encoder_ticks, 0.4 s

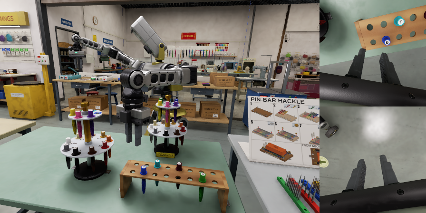R joints 131 47 -122 48 -70 107 112, 490 -470 419, 0 0 -100, 89 -45 0, 29. L joints 97 62 -99 53 -85 90 13, 490 537 213, 0 0 -100, -37 93 0, 29. Torso joints 411. Base. Camera 712 1029 477, -53 -80 -26, -84 55 2
3533,2588,659,2591,1249,3269,3325,29,3153,2750,922,2655,1075,3070,2196,29,411,0,0,2048

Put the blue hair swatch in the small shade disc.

3533,2588,659,2591,1249,3269,3325,29,3055,2771,926,2604,1095,2985,1876,29,411,0,0,2048
